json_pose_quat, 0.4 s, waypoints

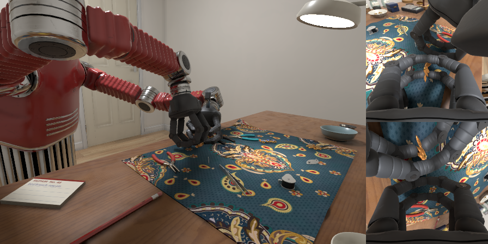R 622 -229 14, 23 -32 -92, 78 -50 37, 0, tips 18 -5 131, 18 6 131, -18 5 131, -18 -5 131. L 650 -181 21, -25 -88 -41, -96 28 -1, 0, tips 18 4 131, 18 -5 132, -18 -12 131, -18 11 131. Camera 594 -757 222, 0 97 -25, 100 1 2
{"right": {"position": [0.622, -0.229, 0.014], "rotation": [0.198, 0.867, 0.457, 0.029], "gripper": 0.000, "thumb": [0.018, -0.005, 0.131], "index": [0.018, 0.006, 0.131], "middle": [-0.018, 0.005, 0.131], "ring": [-0.018, -0.005, 0.131]}, "left": {"position": [0.650, -0.181, 0.021], "rotation": [0.432, 0.504, -0.672, 0.329], "gripper": 0.000, "thumb": [0.018, 0.004, 0.131], "index": [0.018, -0.005, 0.132], "middle": [-0.018, -0.012, 0.131], "ring": [-0.018, 0.011, 0.131]}}

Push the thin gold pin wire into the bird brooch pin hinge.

{"right": {"position": [0.620, -0.232, 0.014], "rotation": [0.200, 0.866, 0.458, 0.021], "thumb": [0.018, 0.011, 0.118], "index": [0.018, -0.019, 0.111], "middle": [-0.018, -0.020, 0.111], "ring": [-0.018, 0.020, 0.110]}, "left": {"position": [0.651, -0.181, 0.017], "rotation": [0.432, 0.504, -0.671, 0.329], "thumb": [0.018, -0.013, 0.118], "index": [0.018, 0.022, 0.110], "middle": [-0.018, 0.014, 0.112], "ring": [-0.018, -0.013, 0.113]}}
